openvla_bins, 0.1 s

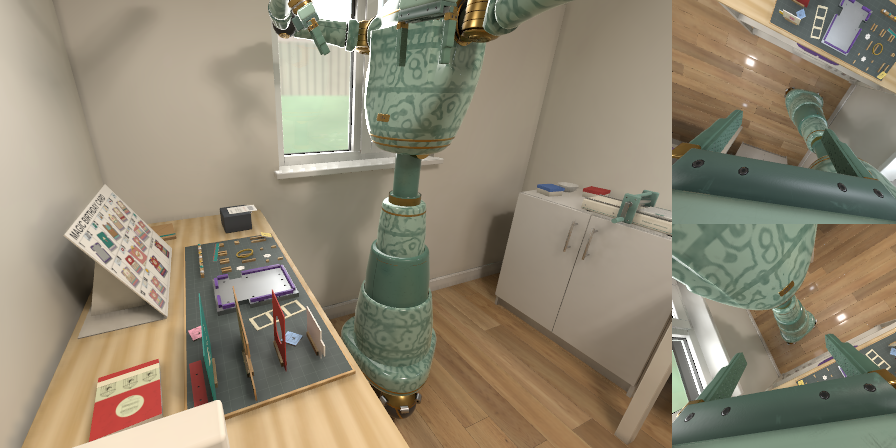R -38 -535 995, 47 75 47, 12 47 -87, 110. L 181 -350 687, 0 92 39, -56 -33 76, 110. Base. Camera 555, 1 -92 -39

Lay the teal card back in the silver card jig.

119 127 129 118 109 136 255 128 128 128 128 128 128 255 128 128 128
